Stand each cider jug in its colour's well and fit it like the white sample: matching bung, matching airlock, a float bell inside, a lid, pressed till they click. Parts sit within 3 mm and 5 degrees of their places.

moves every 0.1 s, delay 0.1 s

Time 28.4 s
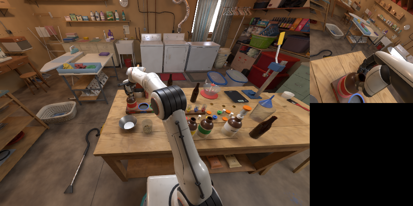C541 R443641435500600504445497584029t521543676i534591678m509595678r486561580l469559572e511557315

hold
R501502498t502526491i498487496m499483493
R501500498t501509498i499496499m500494498
R501498498t500499500i500501500m500501500
R502497498t500499500i500501500
R502495498t500499500i500502500m500501500
R501492499t500498500i500502500m500501500
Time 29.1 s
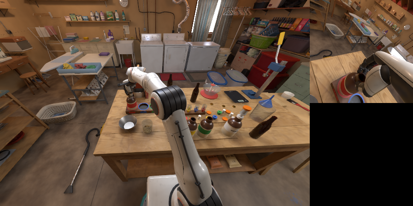C541 R444641434500600504445497584033t521541676i534594678m509597679r486561580l469559572e511557315

R501481499t500493500i499505500m500504499r500499502l500499502
R504472497t500489501i499511500m500509499
R513469490500499500500t500491501i500508500r500497508l500499506
R523473482m500502500r500498506l501499504
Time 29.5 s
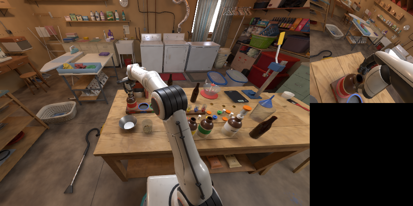C541 R444634434500600504445497584045t521534676i533600678m509603678r486560581l469558574e512556314

R534482474499498500500t500498500l501498507
R541489468499498500500r500500503l501499505
R544494466499498500500t500499500l501499506
R544495465499498500500r500500503l501500503
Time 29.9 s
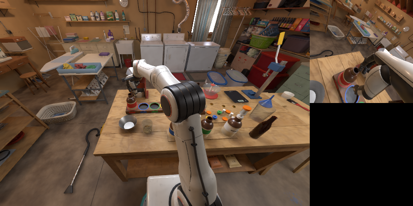C541 R459626422499600504443496582053t521530677i534604678m509605678r486558589l469556582e523543299

R544497465498498499500r500500503
R545497465498498499500r500500503l500500501
R544497465498498499500
R545496465497497499500r500499502
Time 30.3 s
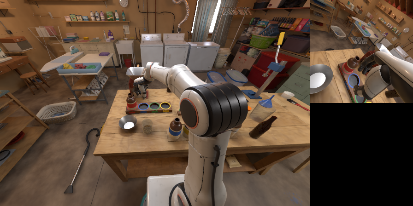C541 R477624408499600504441496580054t521529677i534604678m509605678r486558592l470556585e531536283

R545496465
R544497466498498499500
R543497466498498499500
R544497466498498499500
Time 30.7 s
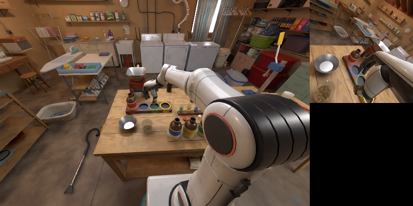C541 R496623394499600503438497578054t521529677i534604678m509605678r486557594l469556585e537533267

R544497466498498499500
R544497466498498499500
R544497466497498499500
R544497466497497499500
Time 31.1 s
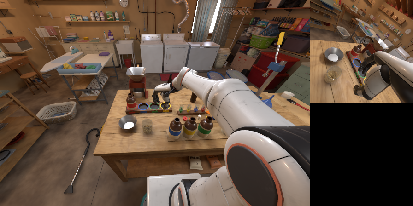C541 R515621379499600503436497577054t521529677i534604678m509605678r486557594l470556585e537533253

R543498467
R542501467498498498500
R535509473
R526517481497499499500
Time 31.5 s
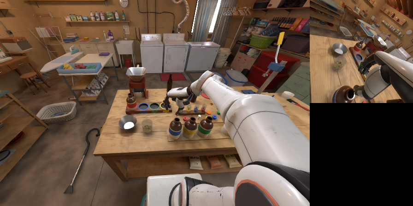C541 R533621365499600503433497575054t521529677i534604678m509605678r486557594l470556585e532535245

R515519490497499499500
R506515496
R501509499
R500505500
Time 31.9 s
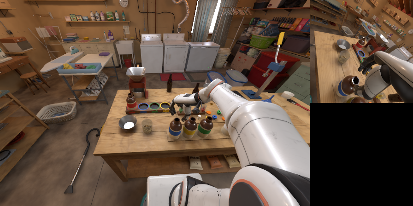C541 R538628361499600500433499574054t521529677i534604678m509605678r486557594l470556585e532534246

hold
hold
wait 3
R500501500
hold
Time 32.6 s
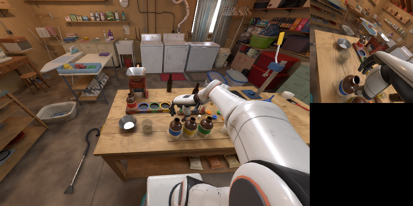C541 R538628361500600500433500574054t521529677i534604678m509605678r486557594l470556585e532534247

hold
hold
R500509501
R501518502
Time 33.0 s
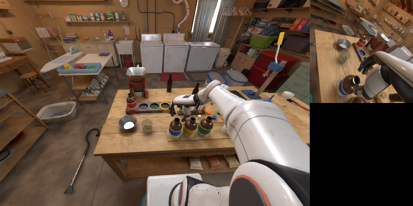C541 R538629362500600500433500574054t521529677i534604678m509605678r486557594l470556585e533534247

R501522502
R501521501
R500517500
R500511499t500503500i500497500m500497500
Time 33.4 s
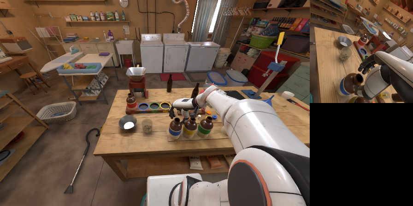C541 R538638362500600499433500574054t521529677i534604678m509605678r486557594l470556585e534534251

R500506499t500509500i500492500m500491500
R501503499t500512500i500488500m500488500
R501501500t500511500i500488500m500488500
Rt500501499i499500500m500499499
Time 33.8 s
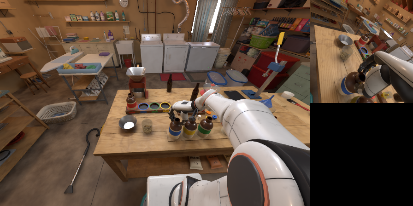C541 R538641362500600500433500574038t521537677i534596678m509597678r486557594l470556585e534533252

Rt501512496i499497498m500495497r500501497l501500497
Rt503527491i498490496m499488494r500500496
Rt504535487i498483494m499482492r500500496l501501496
Ri498484495r500500496l501501496
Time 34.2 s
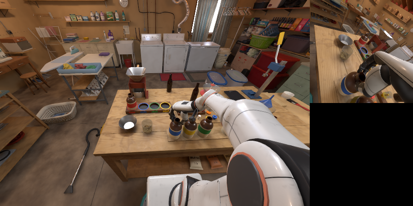C541 R538641362500600500433500574030t521542675i533593677m509595677r486557591l470556582e534533252

Rt504535488i498482495m499480493r500500496
Rr500501496l501501497
R500498500t503535487r500501496l500501497
R500498500r499501496l500501497
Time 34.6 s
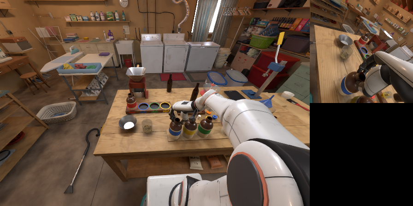C541 R538641362500600500433500574029t522543676i534592677m508594678r486557586l470557578e534533252

Rr499501496l500501497
Rt503532488i497485495m500482493r499501496l500501497
Rt503533488i497484495l500501497
Rt503535487i497483495m500481492r500502498
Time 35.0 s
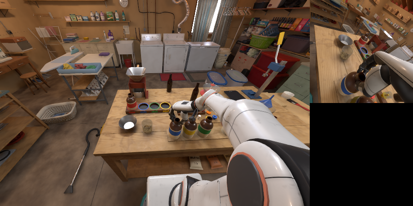C541 R538641362500600500433500574029t522543676i534592677m508594678r486558581l469559573e534533252

R500493500
R499485501r500502499
R494478506500501500500
R487474514
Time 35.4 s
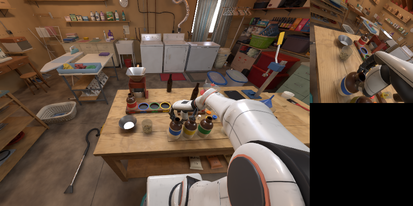C541 R537638363500600500433500574029t522543676i534592678m509594678r486560579l469559572e534534250

R479477524500502500500
R472484532
R467489537501502501500
R465490539501503501500
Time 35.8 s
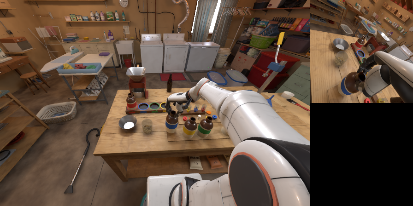C541 R527630374501600499435501576029t522543676i534592678m509594678r486560579l469559572e537533258

R465491538
R465491538502502501500
R466491539502503501500
R466491539502503501500
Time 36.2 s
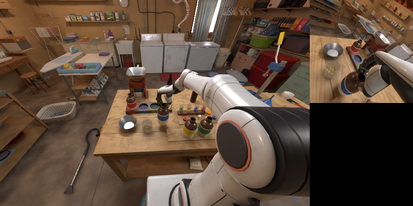C541 R512628391501600498438502578029t522543676i534592678m509594678r486560579l469559572e537534272

R466491539502502501500
R466491538502502501500
R466490538502503501500
R466490539
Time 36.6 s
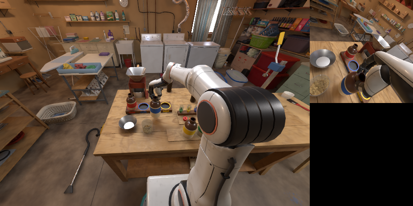C541 R497625408500600498440502580029t522543676i534592678m509594678r486560579l469559572e533537287

R466490539503502501500
R466491539502503501500
R467492536502503501500
R470495534
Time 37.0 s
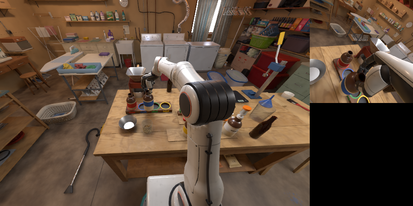C541 R483623423500600498443502582029t522543676i534592678m509594678r486560579l469559572e529542299

R477502528502502501500
R485510519
R492513511
R498510504
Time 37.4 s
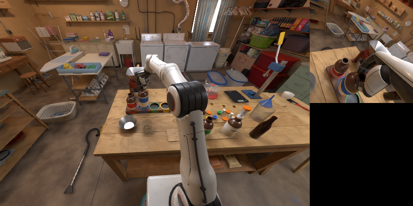C541 R472626435500600498445502584029t522543676i534592678m509594678r486560579l469559572e523551312

R501505501
R502502499
R502500499
R502498499501500500500
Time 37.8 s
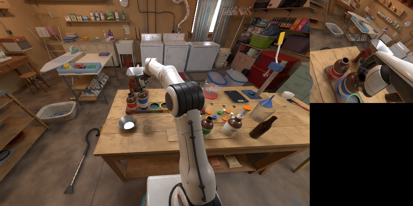C541 R471630436500600499445500584029t522543676i534592678m509594678r486560579l469559572e523552313

hold
hold
Rt502535487i497483494
hold
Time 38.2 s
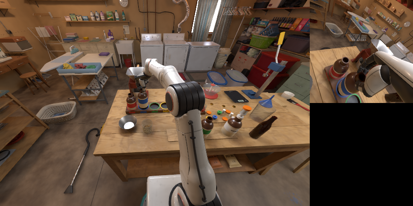C541 R471630436500600500445500584029t522543676i534592678m509594678r486560579l469559572e523551312

R501497498
R502497498
hold
hold
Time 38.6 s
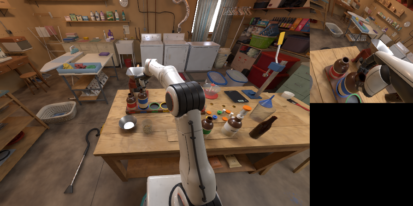C541 R471630436500600500445500584029t521542676i534592677m509594678r486560579l469559572e523551312

hold
hold
hold
hold
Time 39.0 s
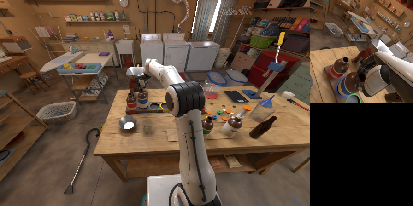C541 R472630436500600500445500584029t521542676i534592677m509594678r486560579l469559572e523551312

R501501498501500500500
R500506497502500499500
R500509497
R501508498
